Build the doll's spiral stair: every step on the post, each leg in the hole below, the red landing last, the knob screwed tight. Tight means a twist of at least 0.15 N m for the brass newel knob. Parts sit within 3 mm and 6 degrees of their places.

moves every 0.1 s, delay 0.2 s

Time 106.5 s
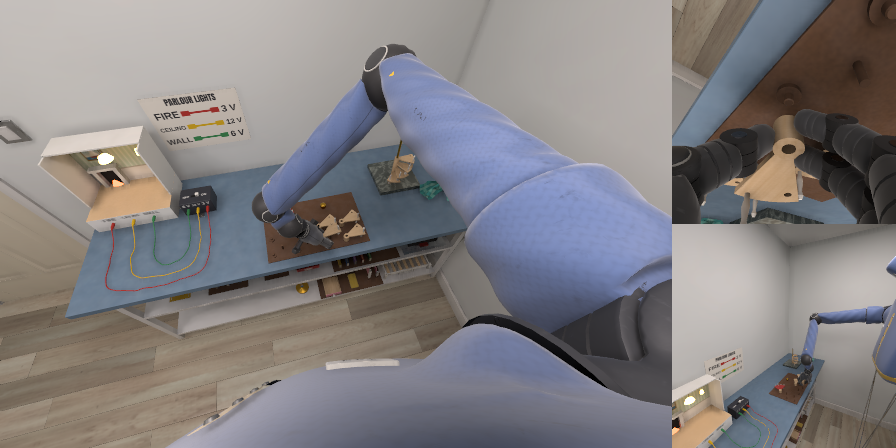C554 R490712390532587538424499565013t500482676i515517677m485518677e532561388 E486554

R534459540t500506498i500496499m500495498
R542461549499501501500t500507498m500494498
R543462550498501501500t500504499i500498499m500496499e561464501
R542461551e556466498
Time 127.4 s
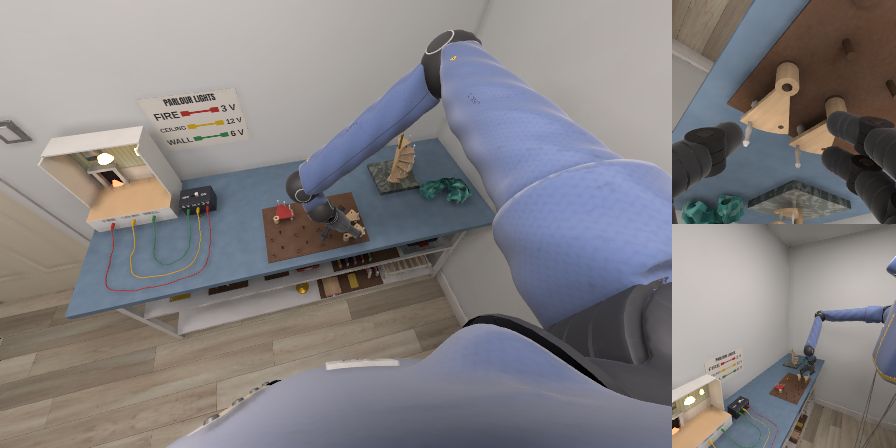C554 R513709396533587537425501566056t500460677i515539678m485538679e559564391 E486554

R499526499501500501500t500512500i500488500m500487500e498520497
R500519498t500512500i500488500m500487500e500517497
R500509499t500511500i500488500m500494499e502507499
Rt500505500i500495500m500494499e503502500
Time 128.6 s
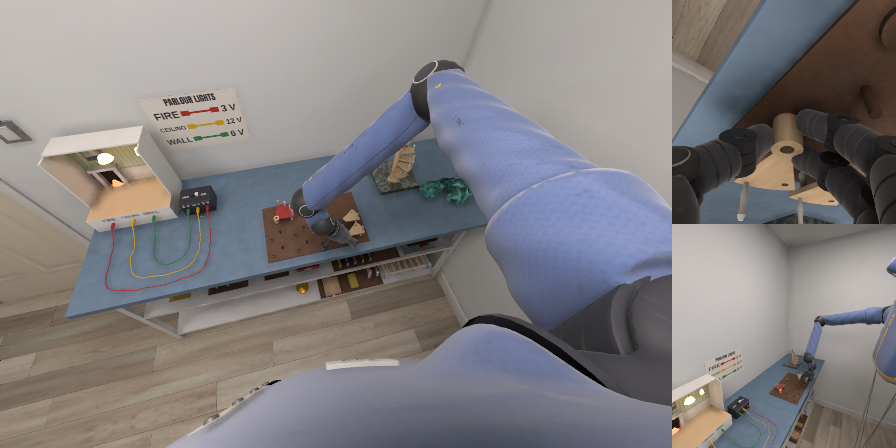C554 R514723396533587538425500566013t500482676i515518677m485517678e557572389 E486554

hold
R499492499
R499485499t500507498i500496499m500494498
R499476499t500505498i500497499m500495498
R500471499
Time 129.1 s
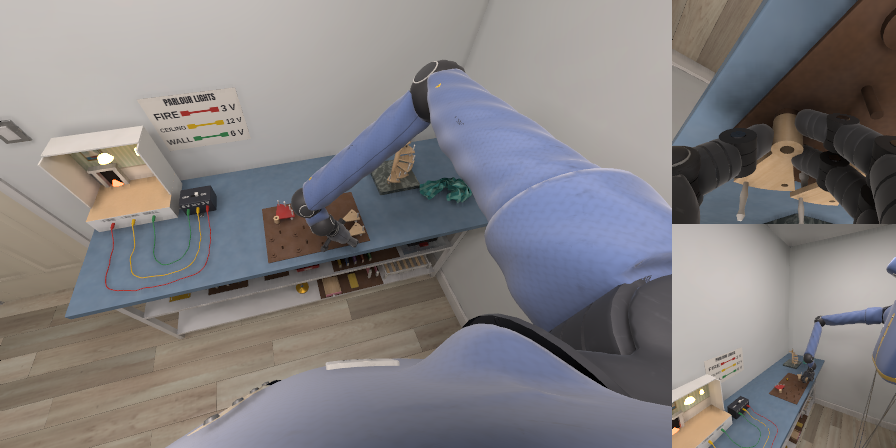C554 R514722396533587538425500566013t500482676i515517677m485517678e558570389 E486554

R502463504500498500500e512472503
R507457510500496500500t500506497m500494498e521464503
R518454526499490500500t500507497i500496499e541459499
R528455540498485500500t500508497i500495499m500493498e562456497
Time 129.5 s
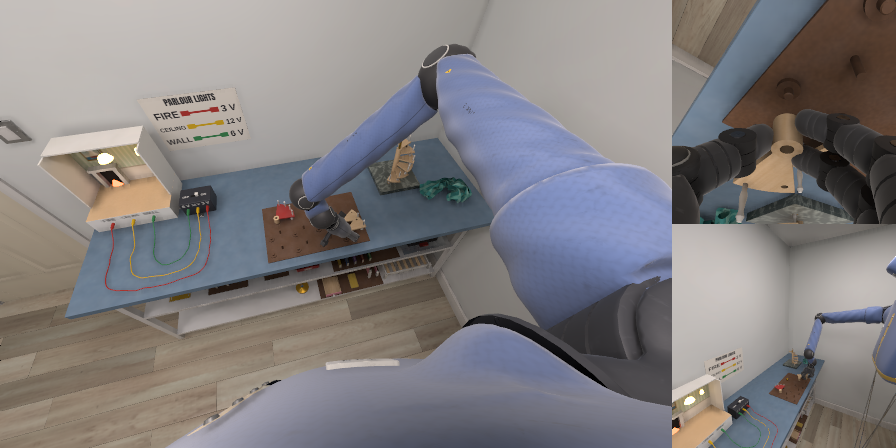C554 R514709397531587538423499564014t500481676i515518677m485517678e563559391 E486554

R535456549498481501500t500509497e576455490
R536456551499480501500
R536456552499480501500t500508497i500495498m500492497
R535457552498480501500e575468473
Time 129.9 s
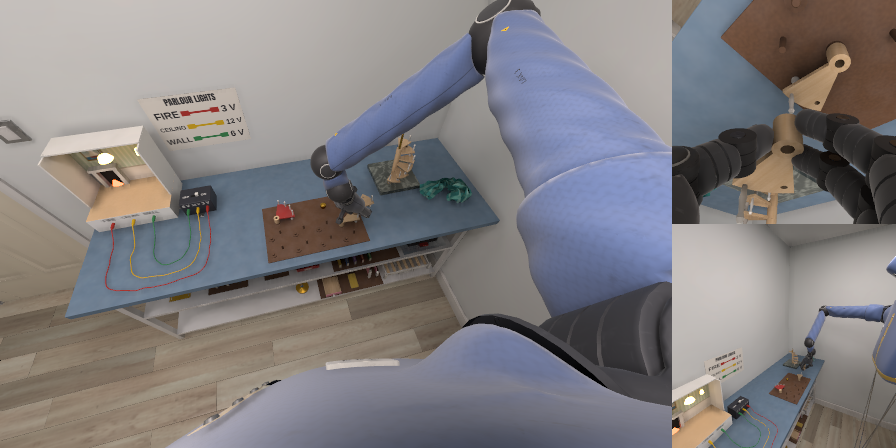C554 R526691414522588542411500546013t500482676i515518678m485517678e590541387 E486554

R535456552498479501500e571470469
R534456552499479501500e564476468
R535457553499480501500e555480469
R536458553498480501500e548488471
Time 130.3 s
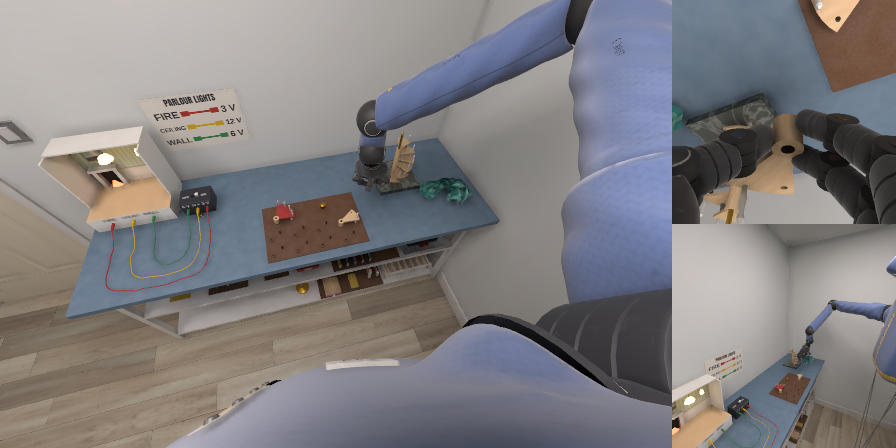C554 R540674436509589544402501518013t500482676i515517677m485517678e618528375 E486554

R535462554498480500500e547509473
R535469553499481500500e542531478
R537480552499483500500e528531486
R536486552500485500500
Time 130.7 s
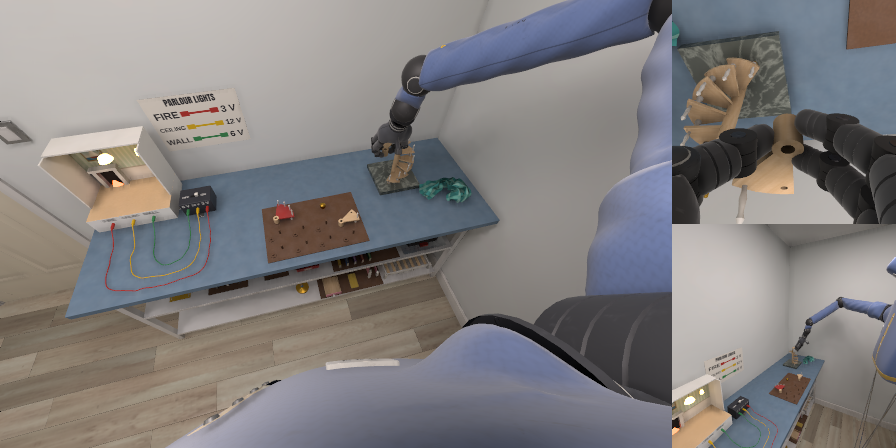C554 R554658458496591542401500490013t500482676i515517677m485517678e636529365 E486554

R531492549500486500500
R526495543500488500500
R520498531500491499500
R515498521501494499500
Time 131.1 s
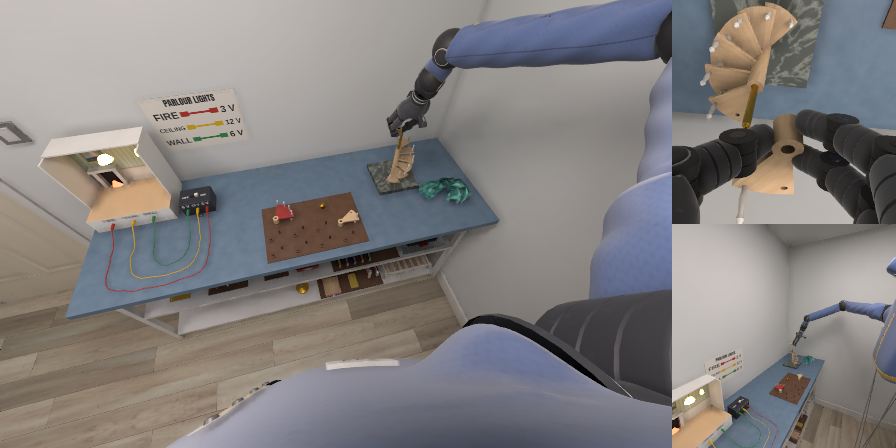C554 R567654477488591539404499471013t500482676i515517677m485517678e638533363 E486554

R507499509
Rt500505498i500497499m500494498
hold
hold
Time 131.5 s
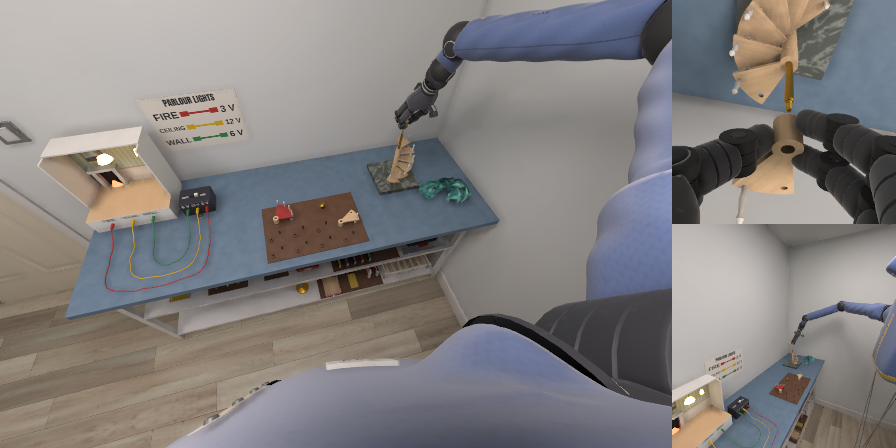C554 R574654487484592537408500462013t500482676i515517677m485517678e636534365 E486554

hold
R498504499501503502500
R497509498502506503500
R498513498502505503500
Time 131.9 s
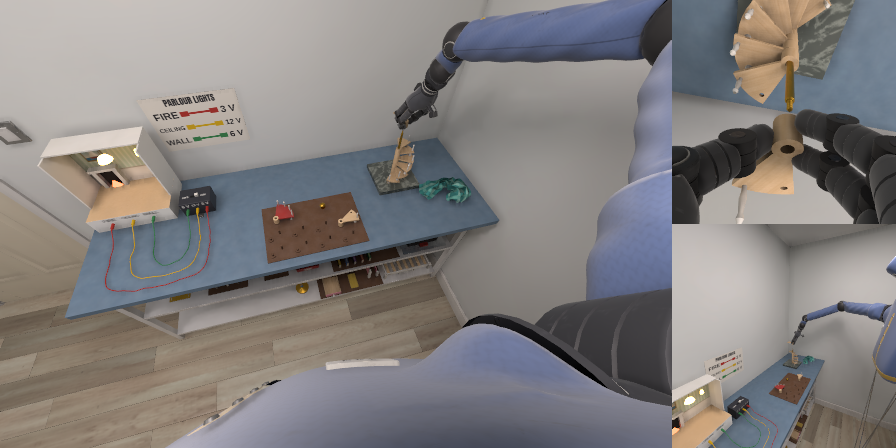C554 R574654488485591538407500462013t500482676i515517677m485517678e636535365 E486554

R499512498502503502500
R499511498
R498510498
R499514498500500500500
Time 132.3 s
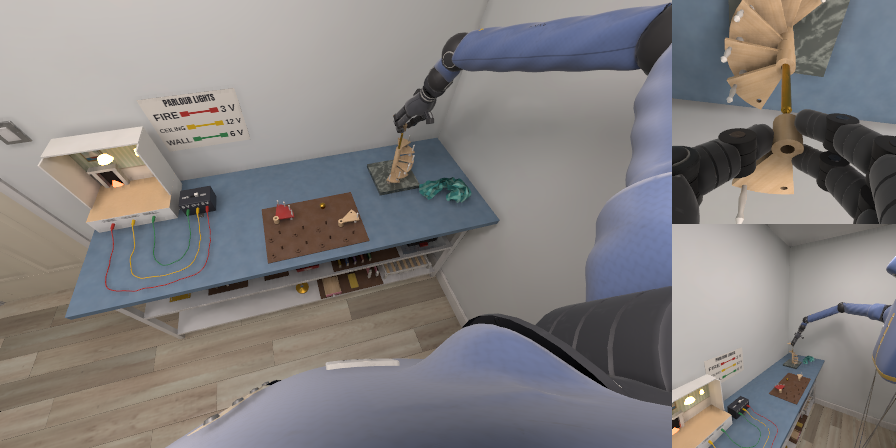C554 R574660487484590541405497468013t500482676i515517677m485517678e637539365 E486554

R499519498
R499527499
R499533499
R498529498t500507498
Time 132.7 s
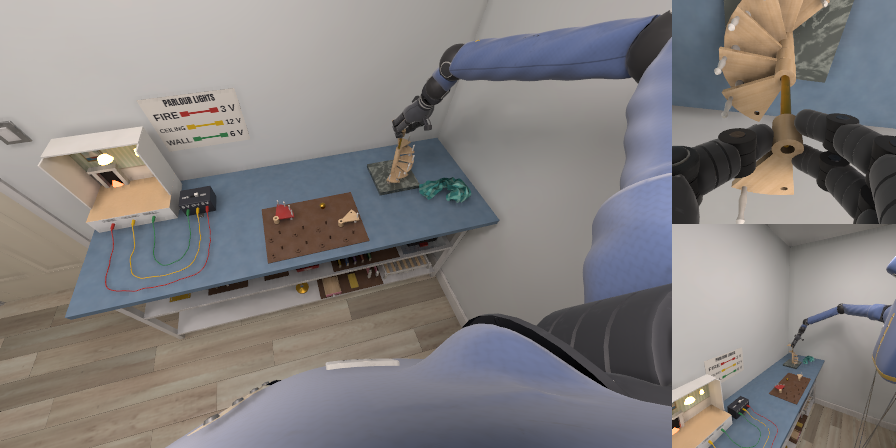C554 R574667488484590541405497468013t500481676i515517677m485516678e636544366 E486554

R499519498t500508498i500496499m500493498
R499508498t500509497
Rt500507497m500494498
Rt500506498i500498499m500495498
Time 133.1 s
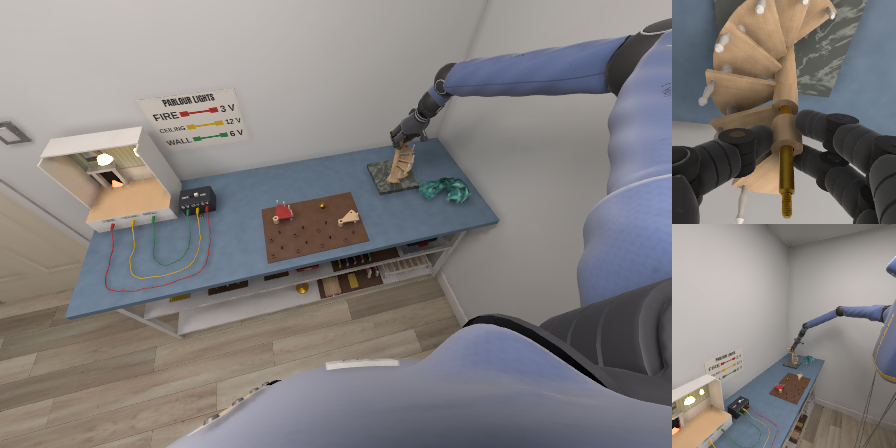C554 R574679487484590540405497468013t500482676i515517677m485516678e634549367 E486554

Rm500494498
Rm500495498
R499498498500501500500
R499499498500502500500
R499501499
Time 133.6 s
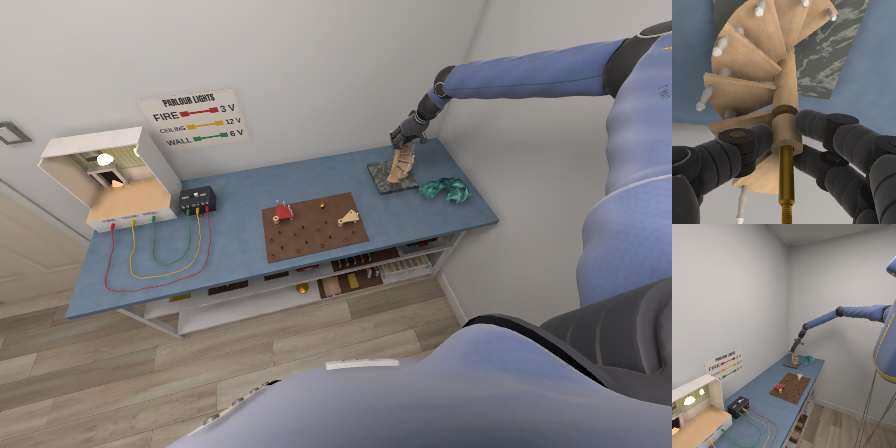C554 R574679487484590541405497468013t500481676i515517677m485516678e634549367 E486554

R498504499
R498505499
R499505498
R499503498t500508497i500497500m500494498
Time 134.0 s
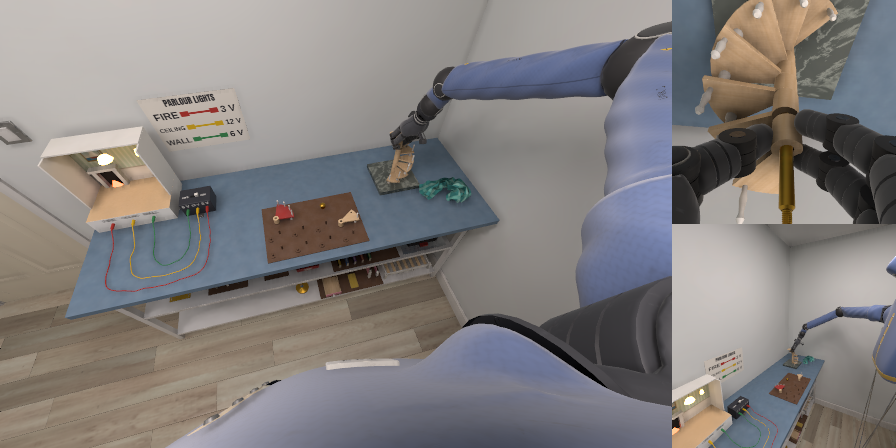C554 R573680488485590541405497470013t500481676i515517677m485516678e633550368 E486554

Rt500509496m500493497
Ri500496499
hold
Rt500507498i500497499m500495499
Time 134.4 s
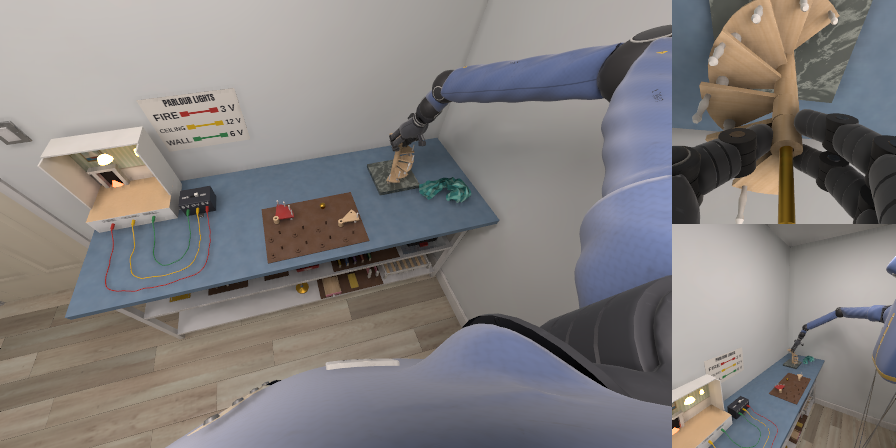C554 R574682487484590541405497470013t500481676i515517678m485516678e633551368 E486554

R499498499t500502500i500499500m500498500
R499497499t500499500i500501500m500501500
Rt500498500i500503500m500502500
Rt500497499i500504500m500503499
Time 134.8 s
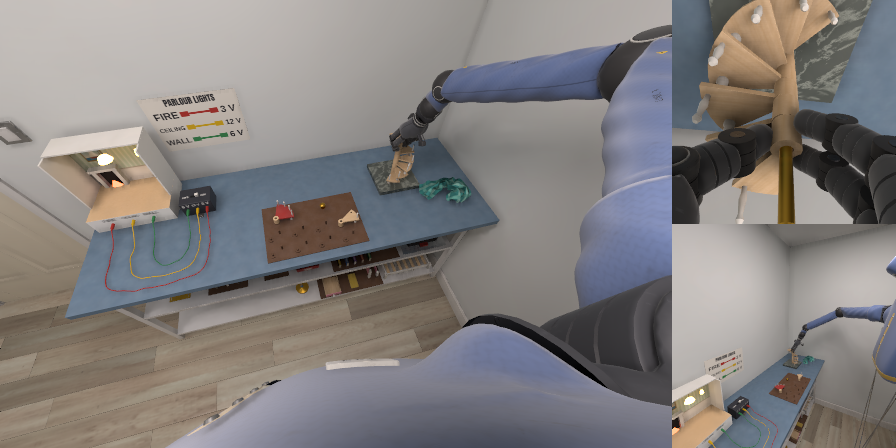C554 R573682488484590541405497470014t500480677i515517678m485516678e633551368 E486554

Rt500496500i500505500m500504500
R500497497t500488500i500512500m500513500
R502490491t500481500i500519500m500521500
R503481484t500482500i500519500m500520500
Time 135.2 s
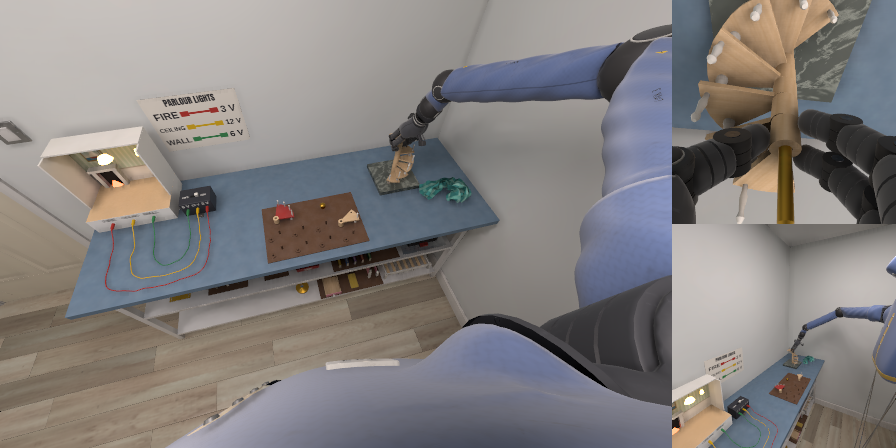C554 R573682487484590541405497470023t500476676i515522678m485520678e634551367 E486554

R501467481500501500500
R494461479500503500500i500506500e512482491
R477477470500510500500e504487496
R460502458500517500500e493501505
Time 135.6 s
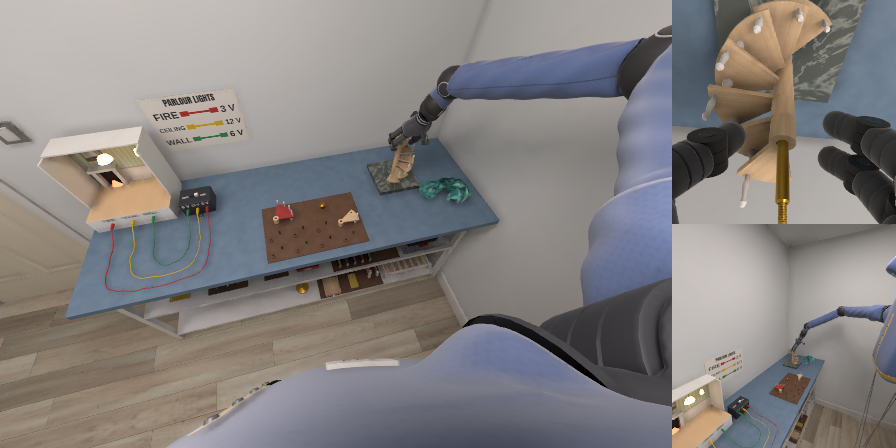C554 R574673482485590542404497471062t500457676i515541678m485541678e641545362 E486554

R451521451501520499500e483512514
R450526451501521499500e475515519
R451527451501521499500e467517523
R452528451501520499500e459520525
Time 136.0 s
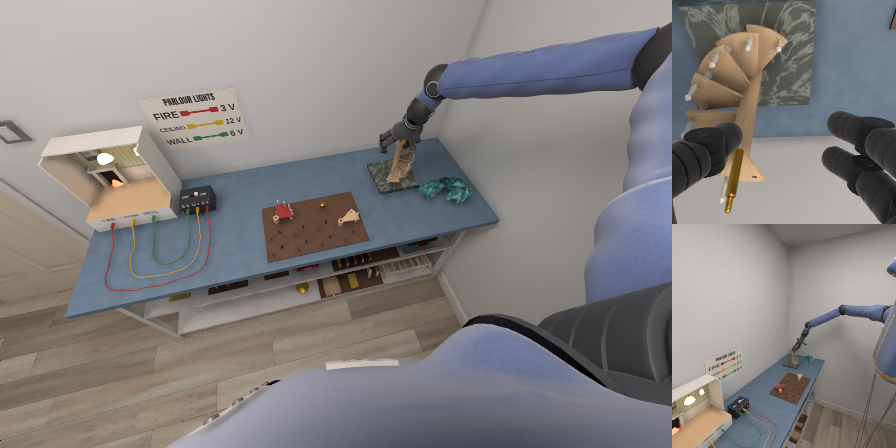C554 R559674465495589545400498494064t500456676i515542678m485542678e635547366 E486554

R453527452501520499500e453522527
R453527453501520499500e445524528
R454525455501519499500e440526526
R455525456500519498500e436527525
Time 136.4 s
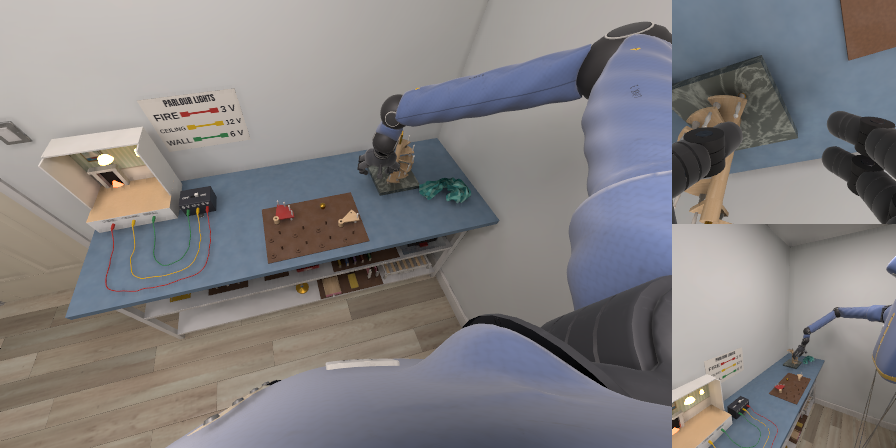C554 R540686446509588546403498523064t500456676i515542678m485542678e617555377 E486554

R456526456500519498500e432528522
R457524457500518498500e428526518
R460523460500517498500e425515516
R465520465500516498500e426505513
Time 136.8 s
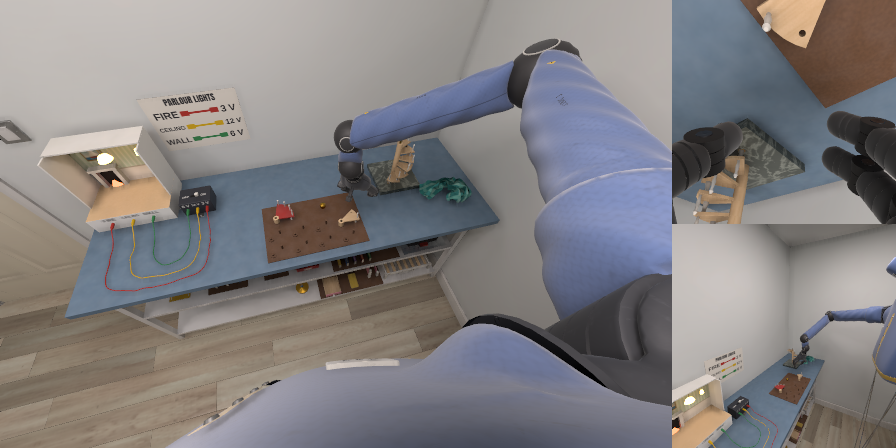C554 R522697428522588543412498548064t500456676i515542678m485542678e591565386 E486554

R474513474500512498500e439496509
R483508482500508498500e460500504
R492503491e481503501
R498501496e495503500
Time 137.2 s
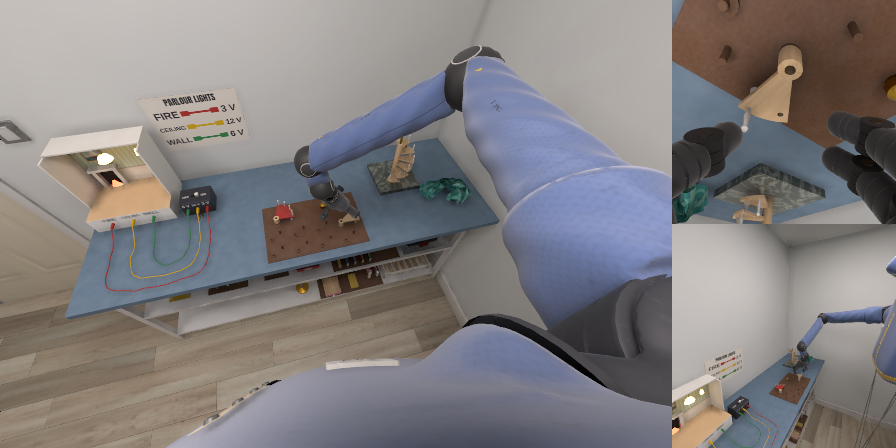C554 R510705416531587539423499564064t500456676i515542678m485542678e567565390 E486554

hold
hold
hold
hold
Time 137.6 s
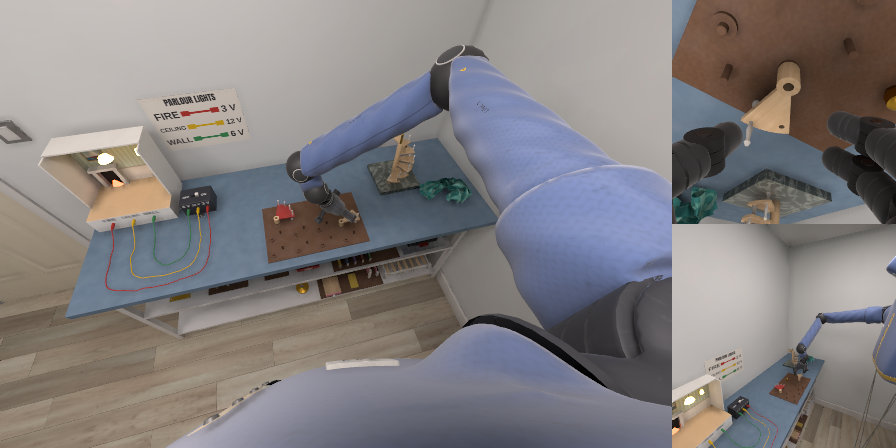C554 R509706414533587538424500565064t500456676i515542678m485542678e565566390 E486554

hold
R500499499
hold
hold
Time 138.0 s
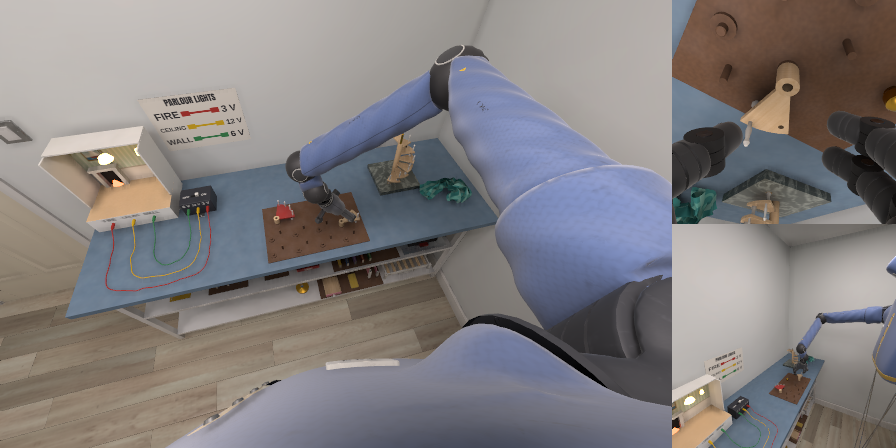C554 R509706414533587538424500565064t500456676i515542678m485542678e565566390 E486554

hold
R499511498t500504500i500496500m500496500
R499524498500501500500t500512500i500488500m500488500
R500533498t500512500
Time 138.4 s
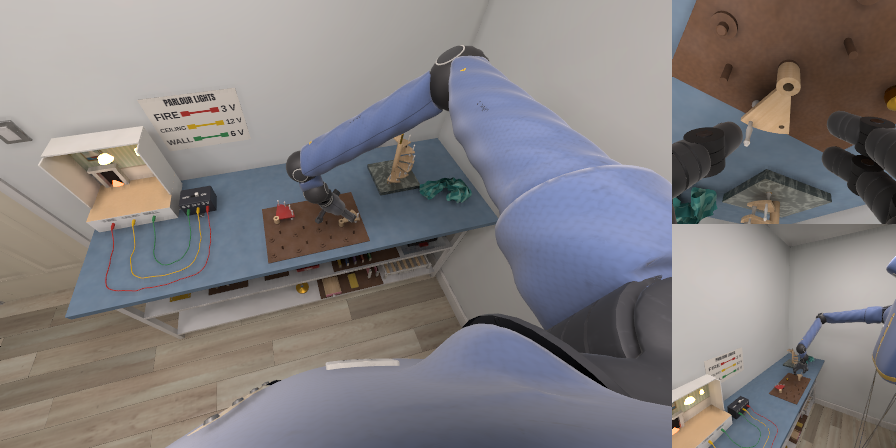C554 R509706415533587538424500565064t500456676i515542678m485542678e565567390 E486554

R499531499t500512500i500488500m500488500e495521497
R499526498t500512500i500489500m500488500
R499518498t500512500i500489500m500489500
R500510498t500512500i500489500m500488500
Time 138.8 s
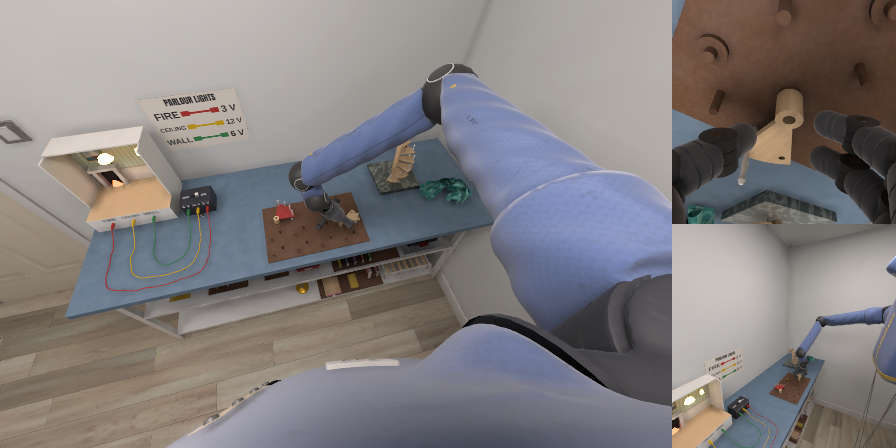C554 R509720414533587537425501566036t500470676i515529678m485529678e562576388 E486554

Rt500501500i500499500m500499500
Rt500503498i500498499m500498499
Rt500506497i500496498m500497498
Rt500510497i500492498m500492498
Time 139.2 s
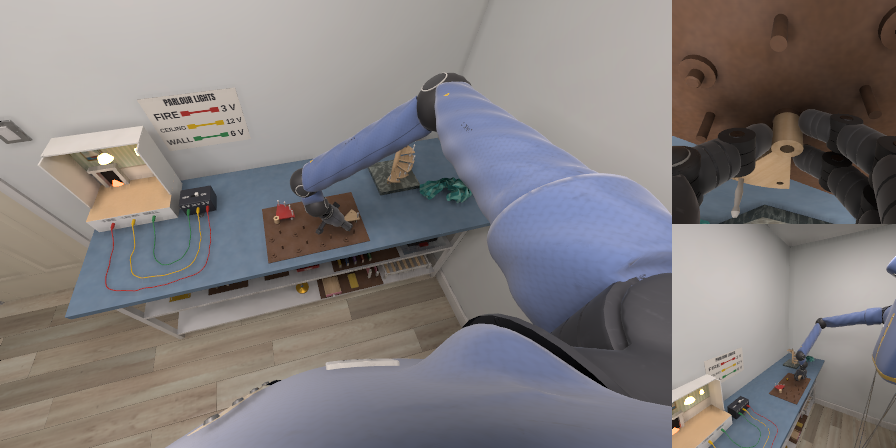C554 R509723414533587537425500566018t500480677i515521678m485519678e562578388 E486554

hold
hold
hold
hold
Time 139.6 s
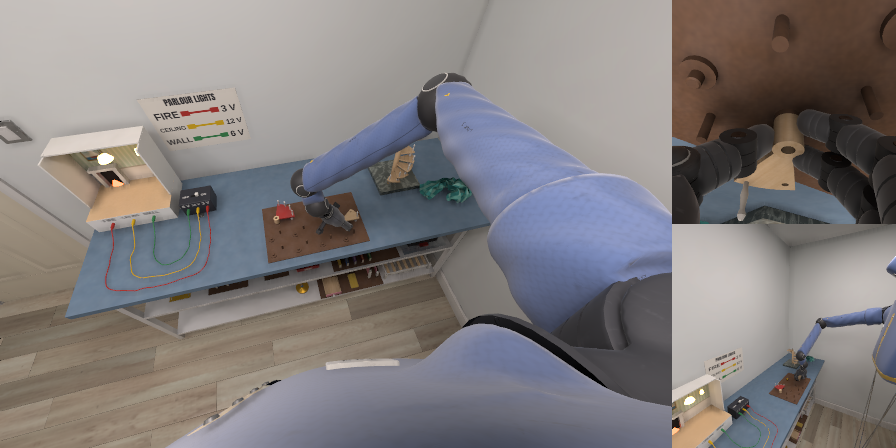C554 R509723414533587537425500566014t500482676i515519677m485517677e562578388 E486554

R500493499
R500485499
R499478499t500506498i500496499m500495498
R500473499t500504498i500497499m500496498e505483503
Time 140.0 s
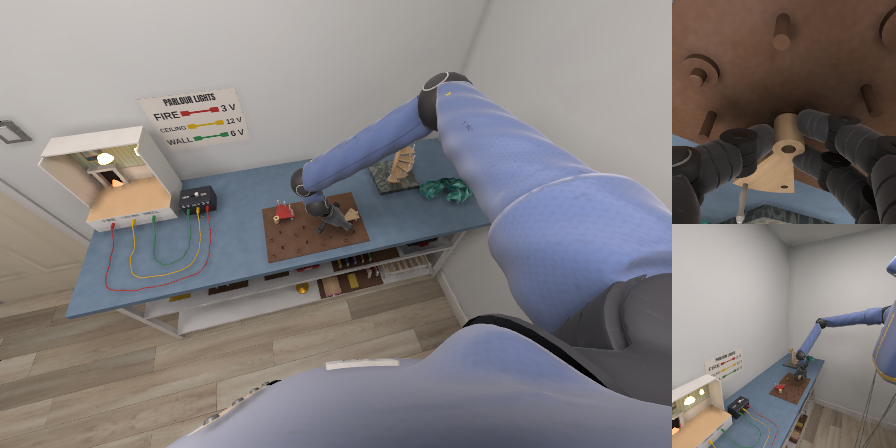C554 R509721414533587537425500566013t500482676i515518677m485517678e563576388 E486554

R501466501500498500500e508477503
R505459505500495500500t500505498e518471503
R516455517499487500500e540463501
R527455528499479501500e563458496
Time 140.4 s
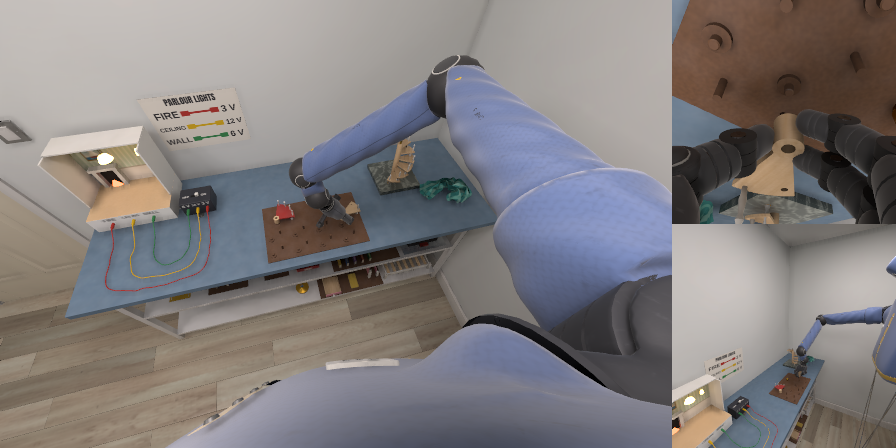C554 R510708415531587539423500563014t500482676i515518677m485517677e567567389 E486554

R535456536499474501500t500506498i500496499e578457490
R536459536498472501500t500508497i500495499m500494498e581462483
R535460536498472500500e578467477
R533459537499472501500e576468472
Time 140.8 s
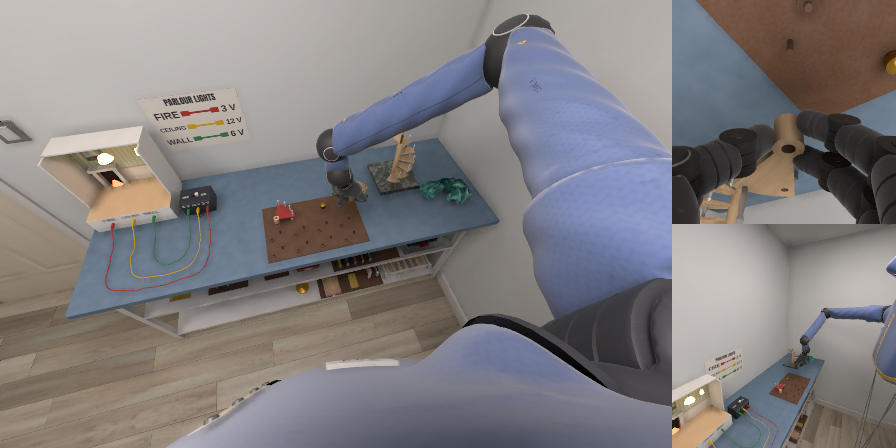C554 R522691429516588545406500534013t500482676i515518677m485517677e594549386 E486554

R533458538499471501500
R535458539498471501500
R536459539498471501500
R538457542499469501500e548482469
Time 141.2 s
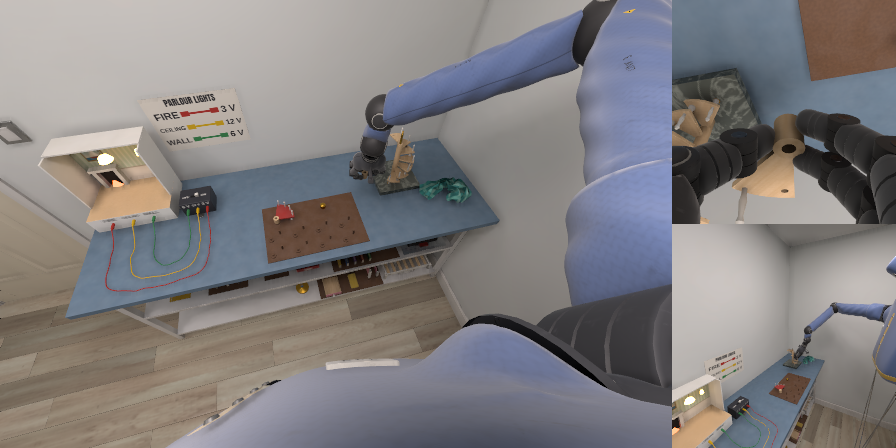C554 R536675444498589545400501494013t500483676i515518677m485517677e623537374 E486554

R539459544499469500500e537488474
R540464545499470500500e533509478
R541472546499472500500e520518488
R542482545499475499500
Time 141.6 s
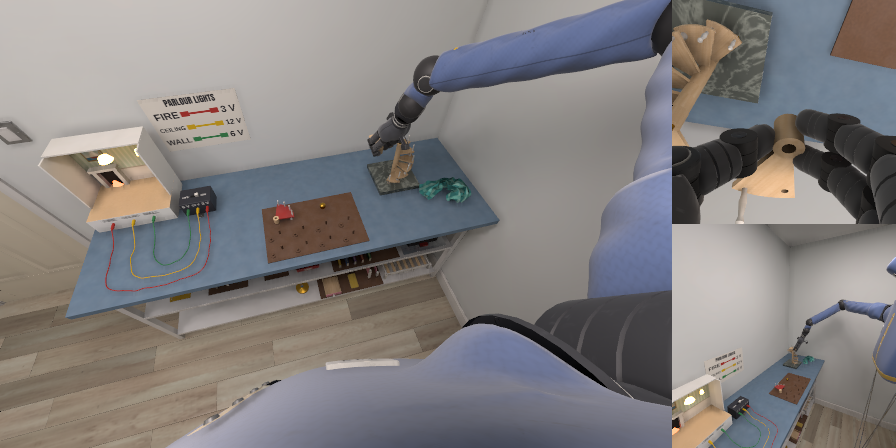C554 R551659463480590538412500452013t500483676i515518677m485517677e639532363 E486554

R538488544500478499500
R534493541500481499500
R529496534500485499500e481512515
R522498524500490499500e484516513
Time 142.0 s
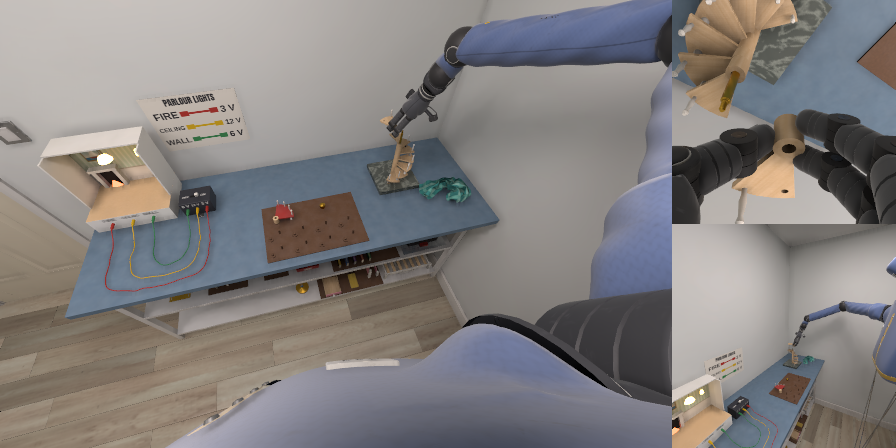C554 R567654481469591528432499426013t500483676i515518677m485517677e638534364 E486554

R515499515501494499500e487511510
R506498506501497500500
Rt500504499i500497499m500496499
R500498498
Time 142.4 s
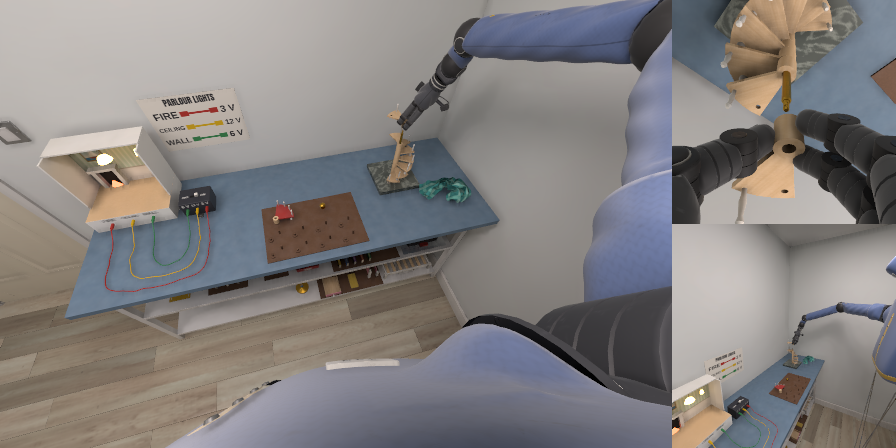C554 R574654488466591524441500419013t500483676i515518677m485517677e634537366 E486554

hold
R499499499500500499500t500505498
hold
R498503498499502499500
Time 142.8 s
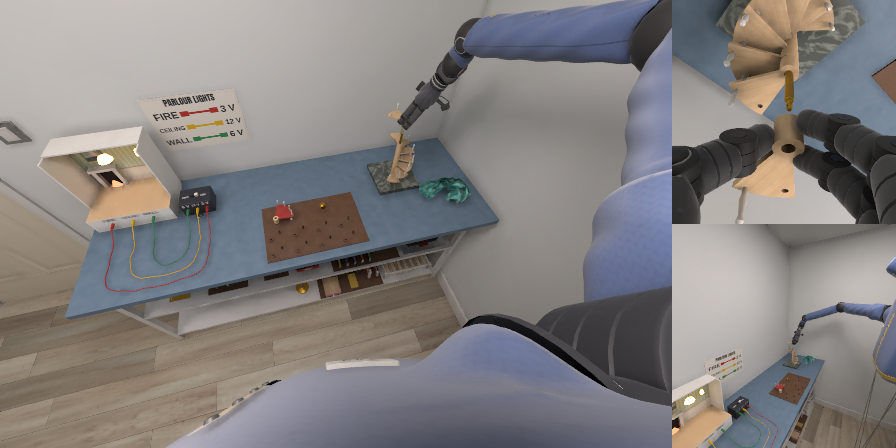C554 R574654488467591524441500419014t500482676i515518677m485518677e634537367 E486554

R498510498498505499500
R498513498498505499500
R498512499
R498511498500501500500
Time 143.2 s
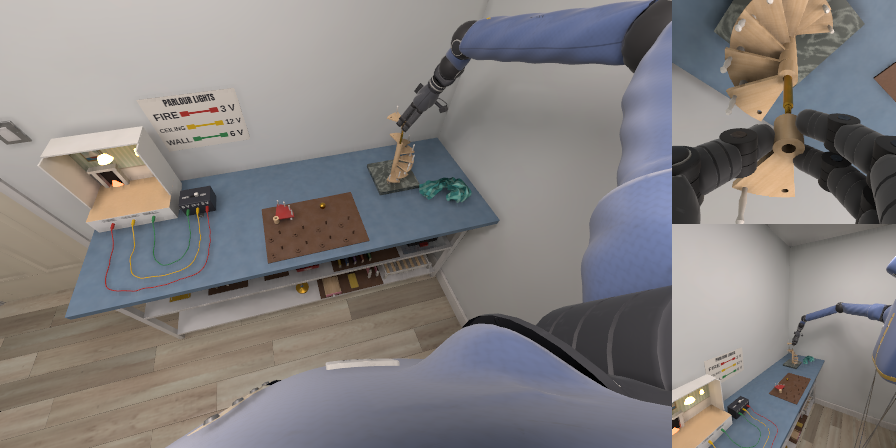C554 R574658488469592523437499422013t500482676i515518677m485518677e632539368 E486554

R499511498
R499514498
R499520498
R499522498
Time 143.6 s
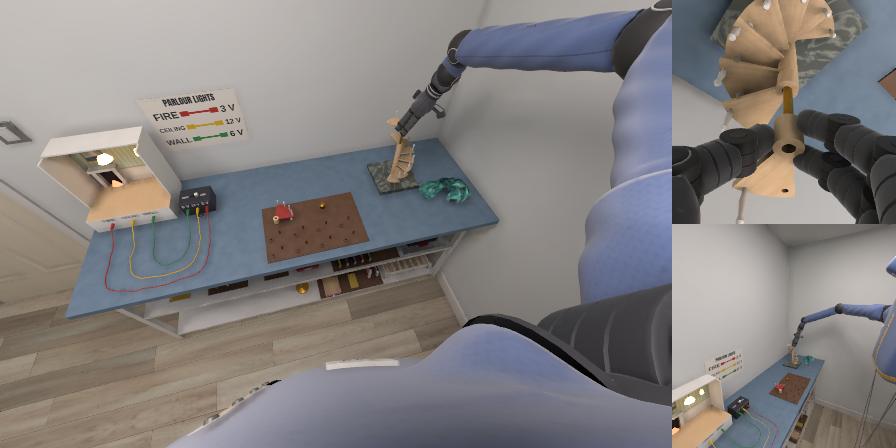C554 R574664488469592523437498423013t500482676i515518677m485518677e631542369 E486554

R499520499
R499512498
hold
R500498498
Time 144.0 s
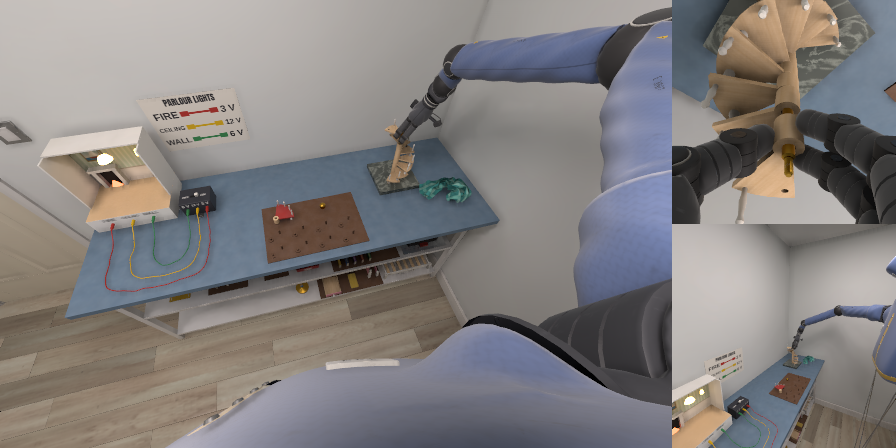C554 R574672488469592523437498423013t500482676i515518677m485518677e630546370 E486554

hold
hold
R499501499
R499504499
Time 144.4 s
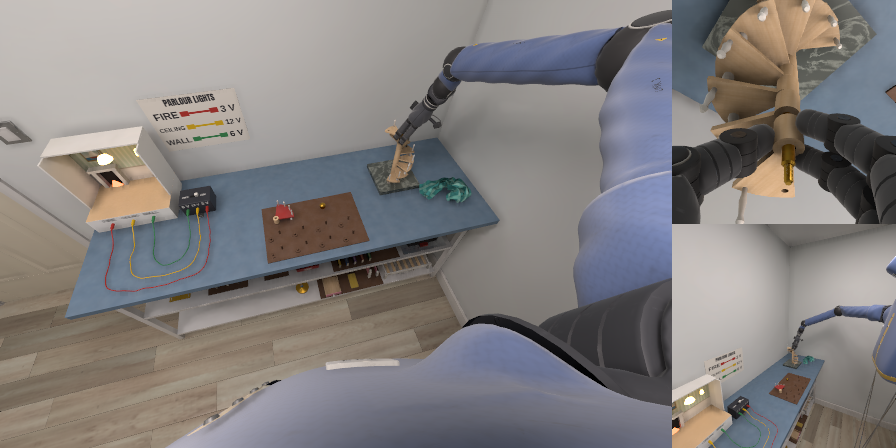C554 R574672488469592524437499423013t500482676i515518677m485518677e630547370 E486554

R499505498
R499504498
hold
R499499499
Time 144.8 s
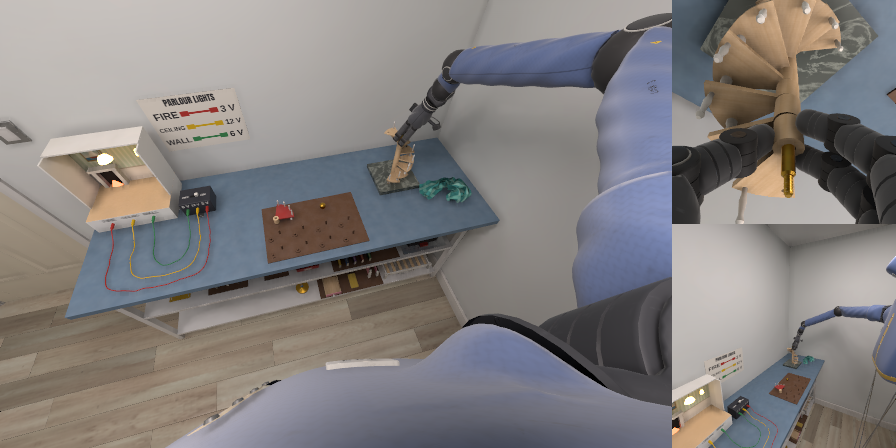C554 R574675488469592523437498423013t500482676i515518677m485518677e629548370 E486554

Rt500506498i500496499
Rt500505498i500497499
Rt500504499i500498499m500497499
Rt500501500i500499500m500499500
R499497498t500499500i500501500m500501500
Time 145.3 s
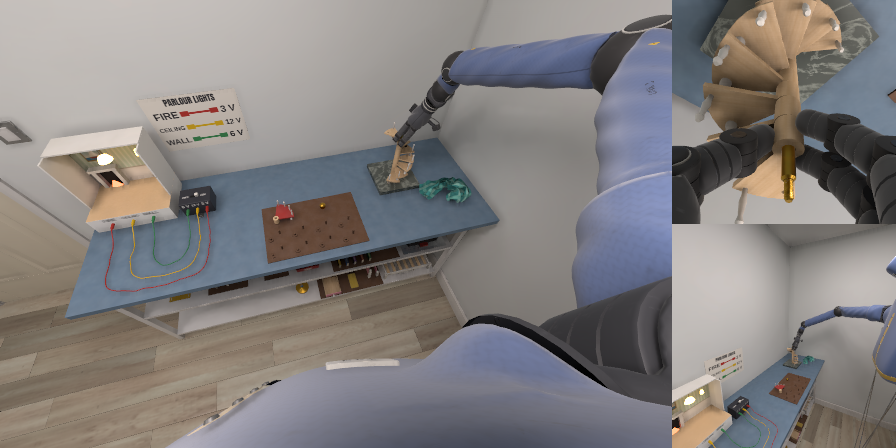C554 R574675488469592523437498423013t500482676i515518677m485518677e629549370 E486554

Rt500498500i500502500m500502500
Rt500497500i500504500m500504500
Rt500496500i500505500m500505500
R500497498t500487500i500512500m500512500
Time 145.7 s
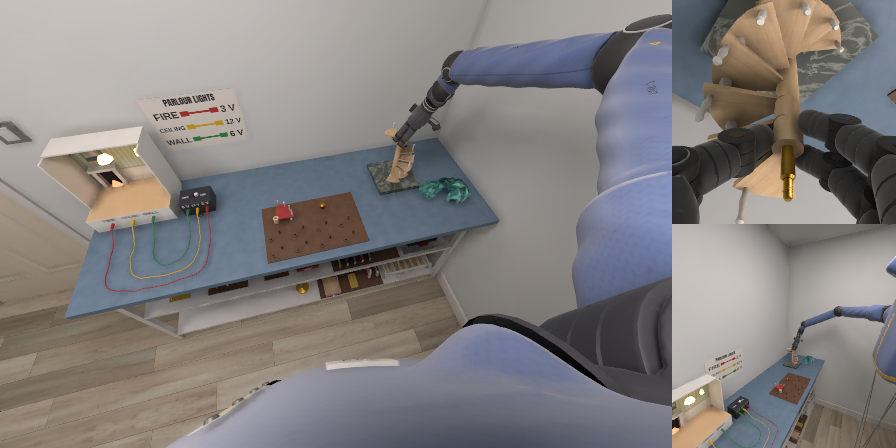C554 R574675488469592524437499423017t500480676i515520677m485519678e629549370 E486554

R506490494t500480500i500519500m500519500
R511481490t500475500i500525500m500525500
R512466489t500474500i500527500m500527500
R505456490t500473500i500528500m500527500e509479493
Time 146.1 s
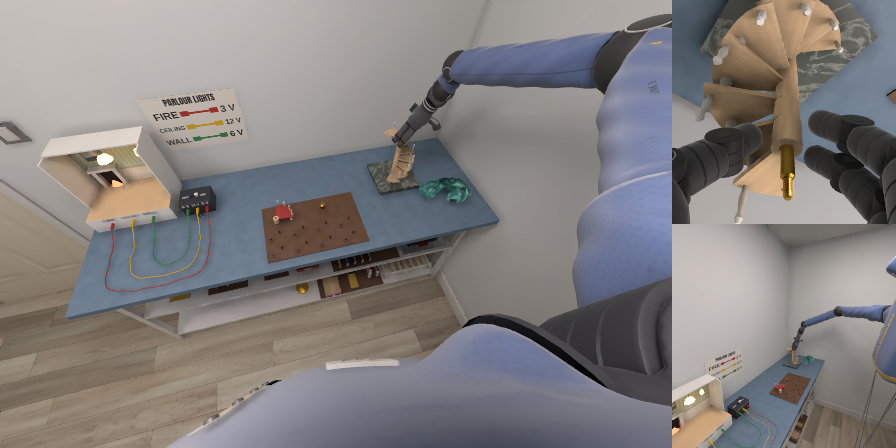C554 R576673487469592524436499423049t500464677i515535678m485535678e633546368 E486554

R488454488499500499500t500478500i500522500m500522500
R468465482498499497500i500513500
R450489477497499496500
R439512474496500496500e473501518
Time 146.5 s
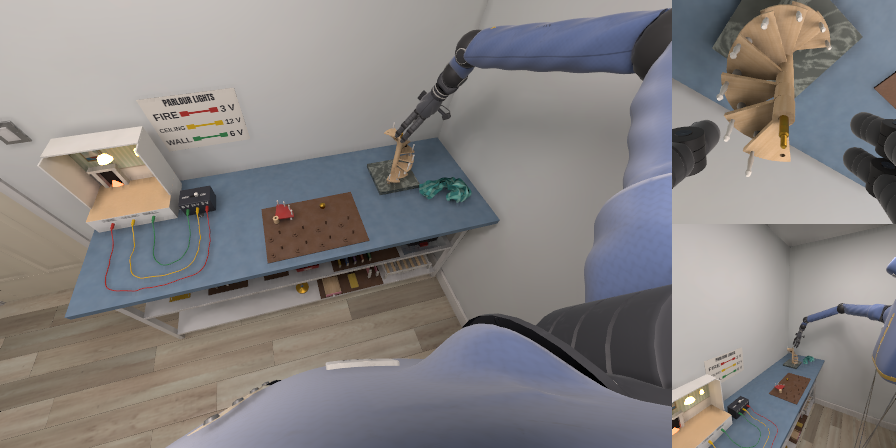C554 R574657483470592524436499423112t500432677i515567678m485566678e636537365 E486554

R434525471496500495500
R433524470497500495500
R434523469497500495500
R436524469497500496500e457511523
